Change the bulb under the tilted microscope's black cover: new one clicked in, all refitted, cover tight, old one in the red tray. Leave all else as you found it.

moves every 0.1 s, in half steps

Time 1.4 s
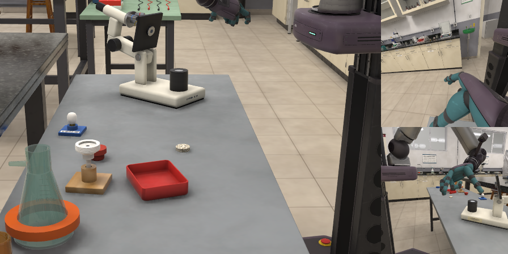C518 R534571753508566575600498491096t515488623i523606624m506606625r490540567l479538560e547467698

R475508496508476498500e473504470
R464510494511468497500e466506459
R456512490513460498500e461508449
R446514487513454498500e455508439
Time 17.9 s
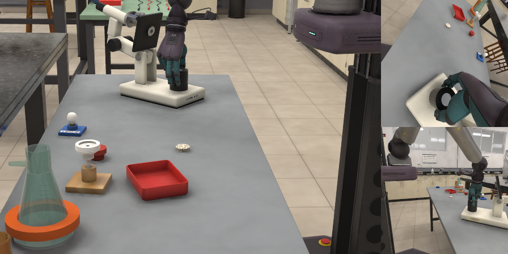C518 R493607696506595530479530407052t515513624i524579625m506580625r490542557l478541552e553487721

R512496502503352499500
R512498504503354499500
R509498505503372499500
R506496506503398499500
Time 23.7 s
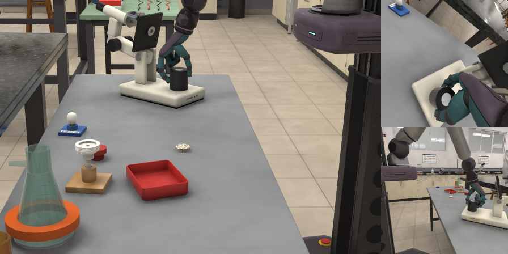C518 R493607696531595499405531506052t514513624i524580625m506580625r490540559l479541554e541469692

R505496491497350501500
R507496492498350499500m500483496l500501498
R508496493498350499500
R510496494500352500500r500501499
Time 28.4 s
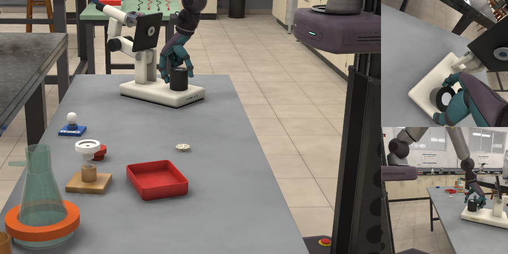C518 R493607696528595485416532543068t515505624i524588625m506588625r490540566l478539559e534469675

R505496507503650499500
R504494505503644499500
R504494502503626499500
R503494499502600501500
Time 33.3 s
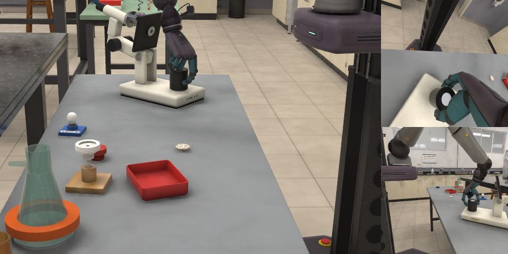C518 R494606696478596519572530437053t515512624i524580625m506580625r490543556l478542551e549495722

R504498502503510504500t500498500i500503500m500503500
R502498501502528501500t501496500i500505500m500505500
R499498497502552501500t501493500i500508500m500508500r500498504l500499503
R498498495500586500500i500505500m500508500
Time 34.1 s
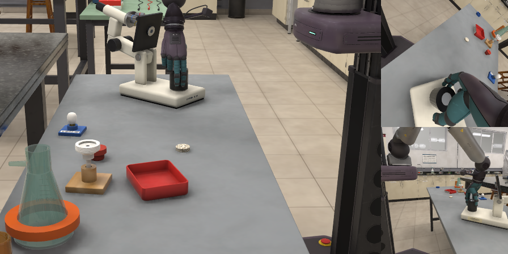C518 R494606696498595531507531405069t515505624i524588625m506589625r490541563l478540557e552489722

R494498499500648500500r500500502
R493498501500650500500r500500502
R494498503499650502500l501500501
R494498506501650503500r500499501
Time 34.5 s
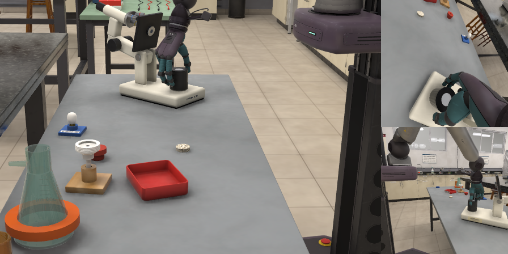C518 R493606696524595521430531436068t515505624i523588625m506588625r490541565l478540559e552480716

R496498507501650503500
R498496508502650501500l500499501
R499496511502650501500
R499496511502650501500
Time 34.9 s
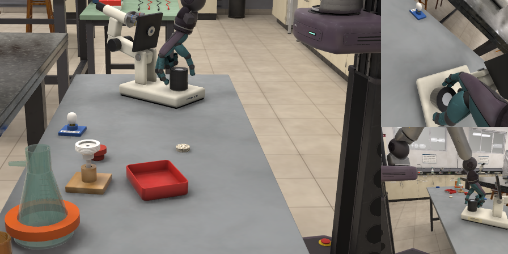C518 R493606696532595497406532507068t515505624i523588625m506588625r490540566l478539560e543470696

R501496512504648502500
R503496511504648502500
R504494509504648502500
R505494507503650499500
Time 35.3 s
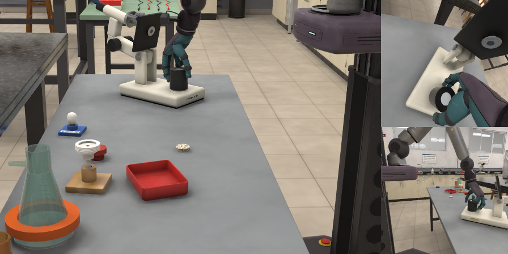C518 R493606697520595475440532573068t515505624i523588625m506588625r490540566l478539560e532469668

R504494505503646499500
R504496502502626501500
R503496499502600501500
R503498499502564501500
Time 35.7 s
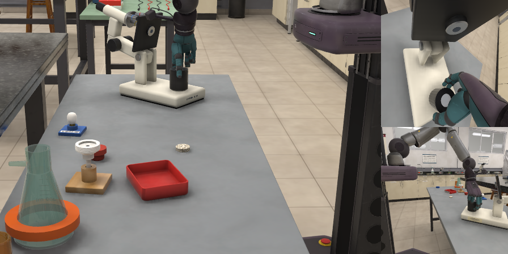C518 R493606697500595469497531595068t515505624i523588625m506588625r490540566l478539560e526479641

hold
R503500499501514498500
hold
hold
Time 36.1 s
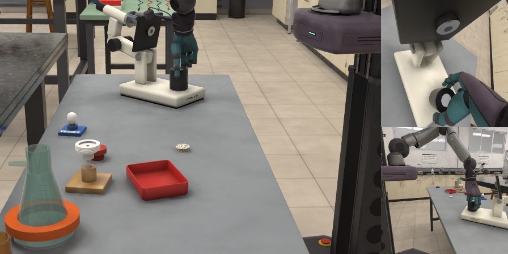C518 R493606697498595469507531595068t515505624i523588625m506588625r490540566l478539560e526482636

hold
Rt500506500i500495500m500495500
R502498501500498500500
R502498501500496500500t500505500i500495500m500495500
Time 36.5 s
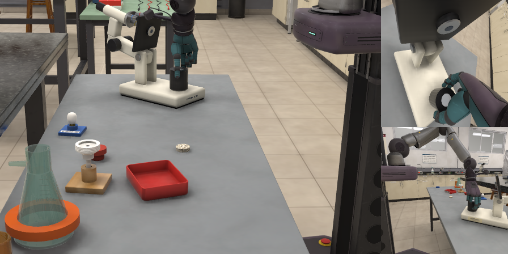C518 R493606697498595470507531595061t515509624i523585625m506584625r490540566l478539560e526482636

R502498501500492500500t499500500i500495500m500495500
R502500501500474500500i500495500m500495500
R500500500499450502500i500495500m500495500
R498500499497414501500i500499500m501500500
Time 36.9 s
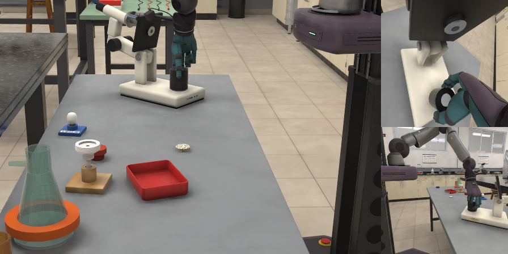C518 R493606697503595470491531595057t515508624i523580626m506579626r490540566l478539560e526480639

R495498497498384499500t500512500i500496500m500496499r500500499l501500499
R494498494498364499500t501523498i499490499m500491498r500500497l501500497
R495496493499356502500t502531495i499485498m500486497
R495496493499352502500t501528495r500500497l501500497
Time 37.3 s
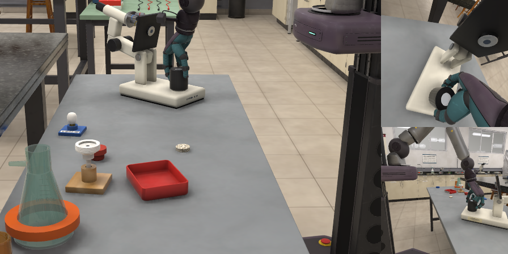C518 R493606697523595479432532566053t516512624i524580626m506580625r490540563l479539557e531470662

R496496491498350504500t501529494i499483497m500484496r500500497l501501497
R497496489497350501500t501528494
R499496488497350501500r500500497l500500498
R503494490497350501500t503528495r500501497l500500498
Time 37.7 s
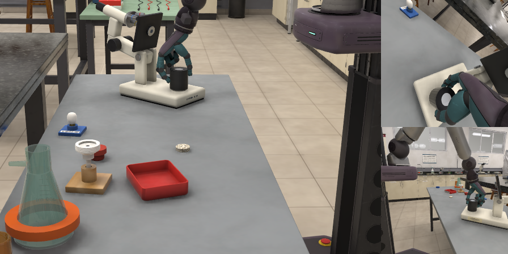C518 R493606696531595502405531497052t514513624i524580625m506580625r490540560l479539554e541469692

R505494491497350501500
R507494492498350499500
R508494493498350499500r500501498l500501499
R510494494500352500500
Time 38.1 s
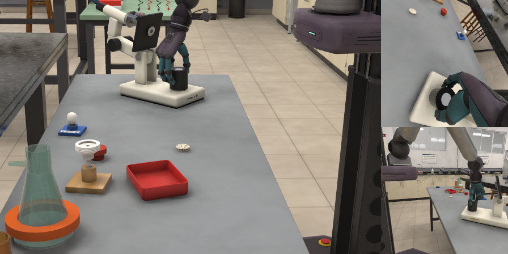C518 R493606696520595523437531429052t514513624i524580625m506580625r490541557l479540552e552478714

R511494497500352500500
R513494498501352498500t504528495r500501499l500501499
R512494499501350498500
R512494502501350498500
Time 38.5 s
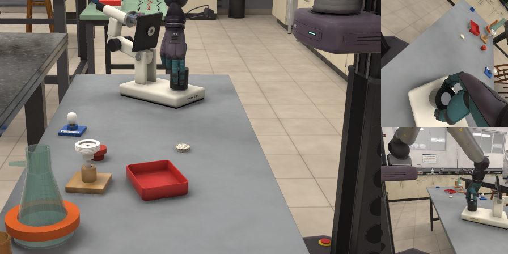C518 R494605696497595531508531405052t515513624i524580625m506579625r490542556l478541551e554489723

R511496506501354498500
R509498505501374498500
R506498506501398498500
R504498502500434500500
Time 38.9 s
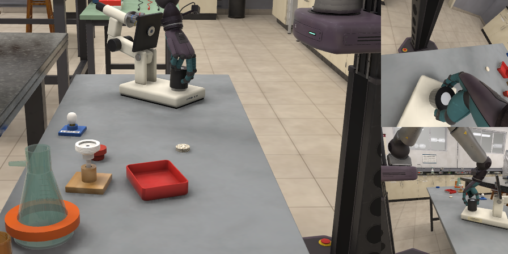C518 R494605696479595522565531431052t515513624i524580625m506579625r490542556l478541551e550493722

R504498502
hold
hold
hold
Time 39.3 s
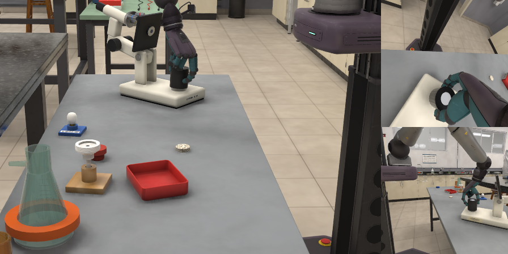C518 R494605696477595520572530438052t515513624i524580625m506579625r490542556l478541551e550494722

hold
R502474501
R502450501
R502424501e523456495
R502414496502504501500e526452494
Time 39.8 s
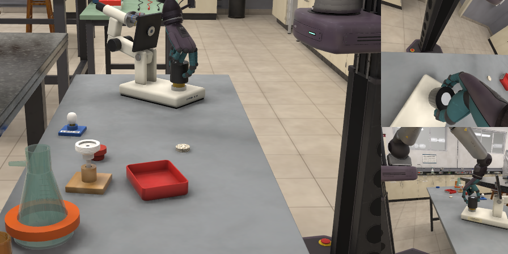C518 R494599697477595520572531437052t516513624i524580625m506579625r490542556l478541551e551490722

R498410492500520500500
R492416482500540500500
R475436459498562499500
R460460435498574499500
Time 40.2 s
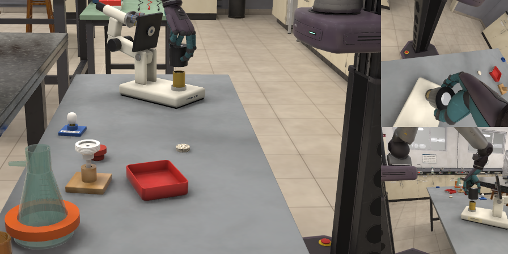C518 R493586695480595524560531426052t516513624i524580625m506579625r490542556l478541551e555482720

R443482412498582499500
R436498399497584501500
R435512397497586501500
R438522400497586501500
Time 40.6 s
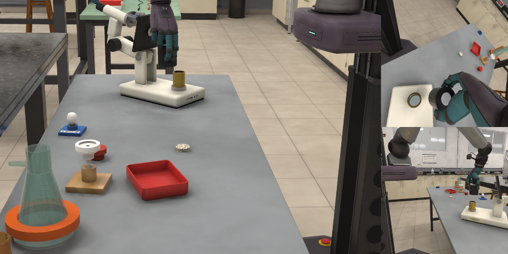C518 R484585681493595529523530407052t516513624i524580625m506579625r490542556l478541551e548481713

R446536416497588501500
R454552430497588501500
R466572450497588501500
R476588464497584501500
